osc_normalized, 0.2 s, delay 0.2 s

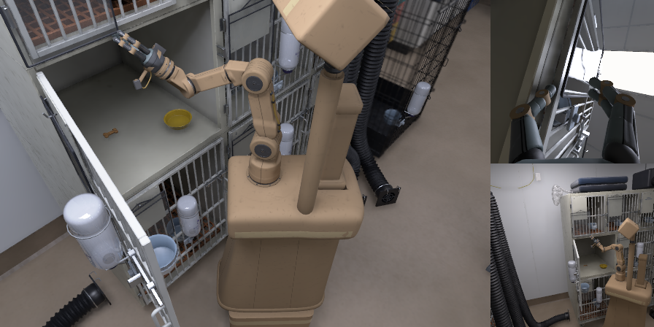R 446 -54 1507, 71 6 70, -43 83 36, 46, tips 0 -31 122, 10 30 123, -10 30 123. Camera 146 831 1973, -2 -69 -73, -100 2 0

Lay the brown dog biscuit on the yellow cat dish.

[-0.011, 0.023, 0.020, -0.001, 0.006, 0.000, 0.13, 0.000, 0.000, 0.000, 0.000, 0.000, 0.000, 0.000, 0.000, 0.000]
